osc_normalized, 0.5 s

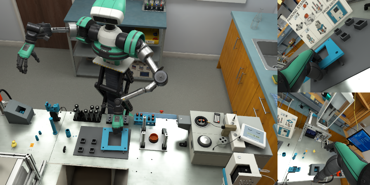R 573 -207 503, 0 0 -100, 100 0 0, 96, tips 15 -12 123, 21 106 124, 4 106 125, -13 107 122, -28 104 102. L 469 290 29, 8 8 -99, -92 -38 -11, 0, tips 17 -38 121, 17 -50 122, 7 -45 62, -10 -43 56, -22 -42 51. Base. Camera 1394 839 1468, -66 -28 -70, -43 90 4

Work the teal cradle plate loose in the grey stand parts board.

[0.000, 0.000, 0.000, 0.000, 0.000, 0.000, -1.00, 0.000, 0.000, 0.000, 0.000, 0.000, 0.000, 0.000, 0.000, 0.000, 0.000, 0.000, 0.000, 0.000, 0.000, 0.000, 0.002, 0.002, -0.028, 0.004, 0.000, -0.009, 0.99, 0.005, -0.026, -0.007, 0.008, 0.028, -0.003, 0.000, 0.000, 0.000, 0.000, 0.000, 0.000, 0.000, 0.000, 0.000, 0.000, 0.000, 0.000]
